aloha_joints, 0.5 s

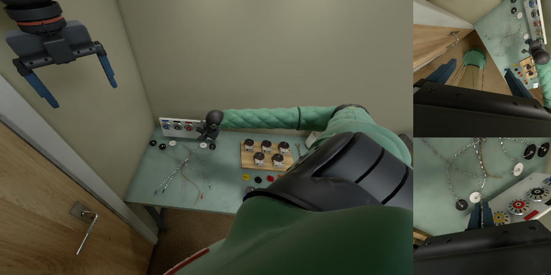R joints 13 69 -38 118 -135 61 -77, 627 -441 128, 39 5 -92, 78 52 35, 6. L joints 158 8 -136 120 153 -52 58, 542 -52 634, 0 0 -100, 0 -100 0, 110. Torso joints 888. Camera 122 -56 845, 52 -42 -75, -63 -78 0
[2.758, 0.145, -2.373, 2.099, 2.668, -0.905, 1.010, 1.00, 0.224, 1.198, -0.668, 2.061, -2.354, 1.065, -1.343, 0.05, 0.888]

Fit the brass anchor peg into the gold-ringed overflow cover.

[2.760, 0.146, -2.372, 2.102, 2.669, -0.904, 1.011, 1.00, 0.452, 1.079, -0.755, 1.882, -2.080, 1.401, -1.676, 0.00, 0.888]
